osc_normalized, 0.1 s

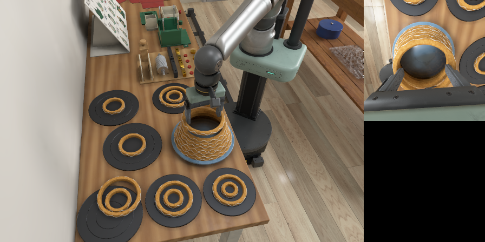R 659 13 947, 0 0 -100, 73 -68 0, 95. Camera 1236 255 1621, -58 -33 -75, -49 87 0

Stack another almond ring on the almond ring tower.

[0.004, 0.005, -0.004, 0.000, 0.000, 0.000, -0.80]
